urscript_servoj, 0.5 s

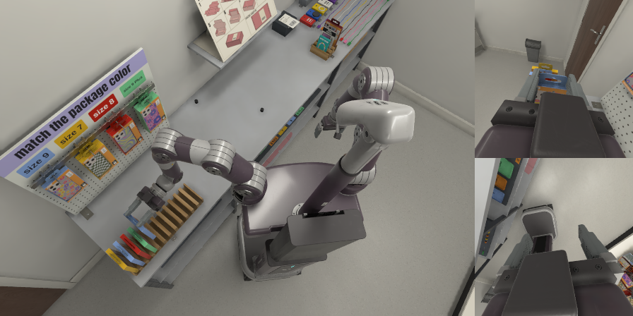R joints 8 20 31 117 0 12 -8, 344 -228 215, 0 0 -100, 0 -100 0, 94. L joints 69 42 36 102 65 -80 0, 15 631 281, -69 70 -17, 72 70 -1, 55. Torso joints 817. Base. Camera -292 293 1435, 41 -7 -91, -11 -99 2
servoj([0.1382, 0.3427, 0.5494, 2.0475, -0.0050, 0.2031, -0.1329]) # right
rq_move(0) # right
servoj([1.2064, 0.7410, 0.6229, 1.7790, 1.1380, -1.3985, -0.0045]) # left
rq_move(105) # left
set_torso([0.817])
set_base([0.000, 0.000, 0.0000])

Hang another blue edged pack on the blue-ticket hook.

servoj([0.1381, 0.3411, 0.5496, 2.0491, -0.0026, 0.2025, -0.1356]) # right
servoj([1.1742, 0.5854, 0.4624, 1.7588, 1.0712, -1.2285, -0.2954]) # left
rq_move(113) # left
set_base([0.000, 0.000, -0.0001])
